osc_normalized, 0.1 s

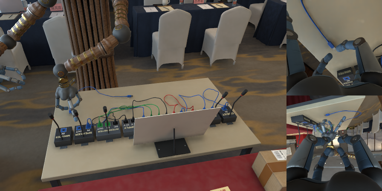R 525 -425 225, 9 90 -43, -59 40 70, 38, tips 0 -29 179, 29 0 179, 0 29 179, -29 0 179. L 608 -159 45, 0 0 -100, -31 95 0, 24, tips 0 21 163, 146 0 158, 0 -22 163, -146 0 158. Base. Camera 1773 102 965, -79 15 -60, 19 98 0

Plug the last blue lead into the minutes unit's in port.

[0.002, -0.001, -0.002, 0.000, 0.000, 0.000, 0.62, 0.000, 0.000, 0.000, 0.000, 0.000, 0.000, 0.000, 0.000, 0.000, 0.000, 0.000, 0.000, 0.017, -0.013, -0.065, -0.004, 0.002, -0.042, 0.76, 0.000, 0.000, 0.000, 0.000, 0.000, 0.000, 0.000, 0.000, 0.000, 0.000, 0.000, 0.000, 0.000, 0.000, 0.000]
